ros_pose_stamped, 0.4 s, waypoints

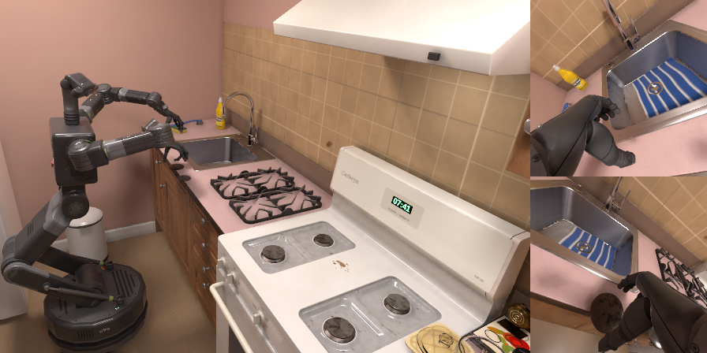R 492 22 957, 2 4 -100, 98 -19 1, 95, tips 15 -13 123, 21 97 126, 4 97 125, -11 42 110, -28 92 108. L 566 276 1033, 0 0 -100, -98 -17 0, 76, tips 15 -1 125, 21 -92 125, 4 -92 125, -13 -93 122, -28 -93 108. Base. Camera -60 -1852 1756, 47 78 -42, 87 -49 5
right_pose: {position: {x: 0.4922, y: 0.0220, z: 0.9570}, orientation: {x: -0.770, y: -0.638, z: -0.022, w: 0.008}}
right_gripper: {position: 0.0947}
right_thumb: {thumb_x: 0.0153, thumb_y: -0.0127, thumb_z: 0.1227}
right_index: {index_x: 0.0211, index_y: 0.0966, index_z: 0.1256}
right_middle: {middle_x: 0.0038, middle_y: 0.0974, middle_z: 0.1252}
right_ring: {ring_x: -0.0108, ring_y: 0.0419, ring_z: 0.1104}
right_little: {little_x: -0.0280, little_y: 0.0917, little_z: 0.1083}
left_pose: {position: {x: 0.5661, y: 0.2757, z: 1.0327}, orientation: {x: 0.766, y: -0.643, z: 0.002, w: 0.001}}
left_gripper: {position: 0.0760}
left_thumb: {thumb_x: 0.0150, thumb_y: -0.0010, thumb_z: 0.1247}
left_index: {index_x: 0.0211, index_y: -0.0920, index_z: 0.1255}
left_middle: {middle_x: 0.0042, middle_y: -0.0920, middle_z: 0.1253}
left_ring: {ring_x: -0.0126, ring_y: -0.0932, ring_z: 0.1218}
left_little: {little_x: -0.0277, little_y: -0.0929, little_z: 0.1079}
base: {forward: 0.0000, left: 0.0000, turn_left: 0.000}

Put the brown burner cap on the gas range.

right_pose: {position: {x: 0.4913, y: 0.0205, z: 0.9550}, orientation: {x: -0.887, y: -0.446, z: -0.120, w: -0.026}}
right_gripper: {position: 0.0948}
right_thumb: {thumb_x: 0.0154, thumb_y: -0.0131, thumb_z: 0.1233}
right_index: {index_x: 0.0210, index_y: 0.0971, index_z: 0.1257}
right_middle: {middle_x: 0.0038, middle_y: 0.0977, middle_z: 0.1252}
right_ring: {ring_x: -0.0110, ring_y: 0.0426, ring_z: 0.1110}
right_little: {little_x: -0.0280, little_y: 0.0944, little_z: 0.1071}
left_pose: {position: {x: 0.5663, y: 0.2758, z: 1.0325}, orientation: {x: 0.766, y: -0.643, z: 0.002, w: 0.001}}
left_gripper: {position: 0.0762}
left_thumb: {thumb_x: 0.0149, thumb_y: -0.0009, thumb_z: 0.1247}
left_index: {index_x: 0.0211, index_y: -0.0920, index_z: 0.1253}
left_middle: {middle_x: 0.0035, middle_y: -0.0920, middle_z: 0.1253}
left_ring: {ring_x: -0.0126, ring_y: -0.0930, ring_z: 0.1218}
left_little: {little_x: -0.0279, little_y: -0.0944, little_z: 0.1077}
